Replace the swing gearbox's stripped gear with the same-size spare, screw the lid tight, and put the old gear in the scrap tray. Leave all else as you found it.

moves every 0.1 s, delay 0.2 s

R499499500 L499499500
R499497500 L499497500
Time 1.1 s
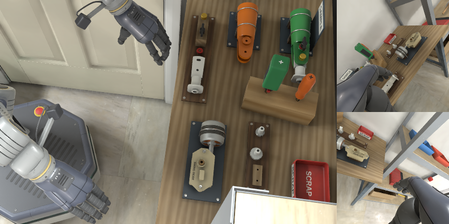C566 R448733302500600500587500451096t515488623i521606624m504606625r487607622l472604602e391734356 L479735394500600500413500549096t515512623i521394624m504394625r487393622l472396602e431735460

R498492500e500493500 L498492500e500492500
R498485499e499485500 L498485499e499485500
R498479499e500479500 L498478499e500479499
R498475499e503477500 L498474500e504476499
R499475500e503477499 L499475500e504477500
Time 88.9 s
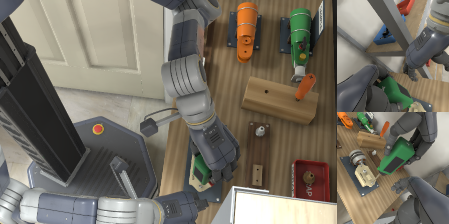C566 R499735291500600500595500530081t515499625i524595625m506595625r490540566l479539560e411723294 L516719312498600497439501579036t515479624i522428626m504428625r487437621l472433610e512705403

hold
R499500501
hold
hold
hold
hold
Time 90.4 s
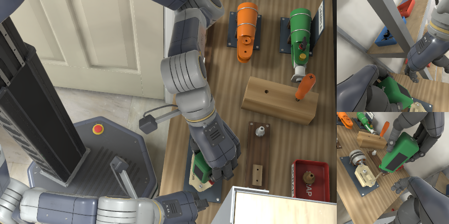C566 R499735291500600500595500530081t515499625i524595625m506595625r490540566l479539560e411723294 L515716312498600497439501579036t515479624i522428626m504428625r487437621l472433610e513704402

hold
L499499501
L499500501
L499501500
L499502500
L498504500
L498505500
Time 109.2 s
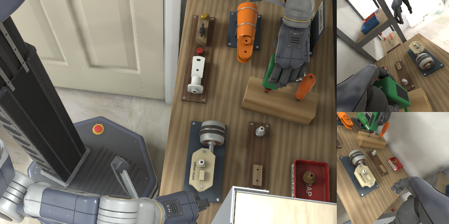C566 R499735291500600500595500530081t515499625i524595626m506595625r490540566l479539560e413724298 L562733378494600498508502600039t505480623i523429626m505425626r487436622l472433610e504699439

Lt505511501i499488500m499490500r500484500l500485500
Lt506509501i499490500m499493500l501487500
Lt507505501m499497500r500487500
Lt505500500i499499499l500495499
L498498500t503499500
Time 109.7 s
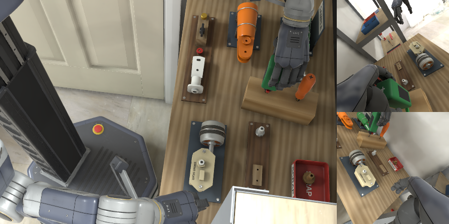C566 R499735291500600500595500530081t515499625i524595626m506595625r490540566l479539560e413724298 L561733378495600498508502600059t511490624i522417626m504415626r487420622l473418610e504699439

L498492500l500498500
L499484499t501500500
L498473498500499500500
L495465495500498500500
L488467487500495500500
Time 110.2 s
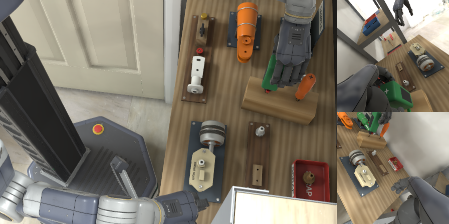C566 R499734291500600500595500530081t515499625i524595626m506595625r490540566l479539560e413724298 L561729378495600498508502600057t514490624i521417625m504417626r487417622l473414609e505698439

L481475477500491499500e499500501
L474486469501488499500e494506499
L471494467501487499500e493511495
L477497473500490500500
L485498483500493500500
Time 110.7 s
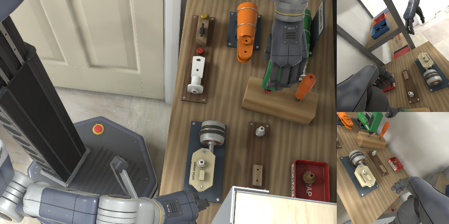C566 R499734291500600500595500530081t515499625i524595626m506595625r490540566l479539560e413724298 L552715366496600499493501600057t515489624i521417625m504417626r487417622l473414609e505697440

L493499492
hold
hold
hold
hold
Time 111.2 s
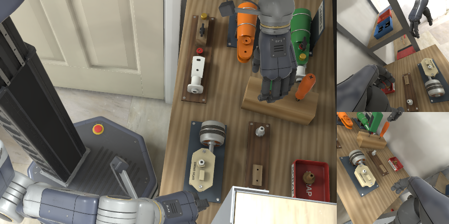C566 R499734291500600500595500530081t515499625i524595626m506595625r490540566l479539560e413724298 L547714360496600499484501599057t515489624i521417625m504417626r487417622l473414609e504700438

hold
hold
hold
hold
hold
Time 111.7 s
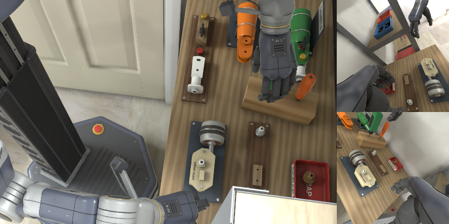C566 R499734291500600500595500530081t515499625i524595626m506595625r490540566l479539560e413724298 L547714360496600498484501599057t515489624i521417625m504417626r487417622l473414609e504700438

hold
hold
hold
hold
hold
